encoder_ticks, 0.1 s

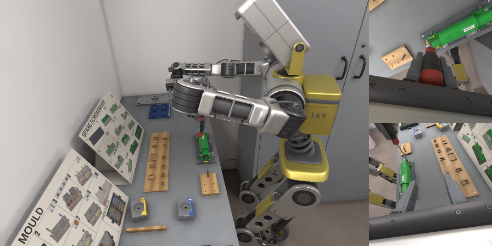R joints 72 33 -61 41 128 -99 -94, 544 -189 192, -21 86 -47, 97 24 0, 50. L joints 111 21 -107 112 -75 75 -116, 359 37 181, 0 0 -100, -37 -93 0, 29. Torso joints 392. Base. Camera 128 903 758, 28 -81 -52, -96 -29 -7
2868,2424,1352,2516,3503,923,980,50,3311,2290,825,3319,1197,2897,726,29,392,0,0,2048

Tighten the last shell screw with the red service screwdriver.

2867,2424,1352,2515,3503,924,978,50,3338,2279,794,3316,1218,2867,1062,22,393,0,0,2048
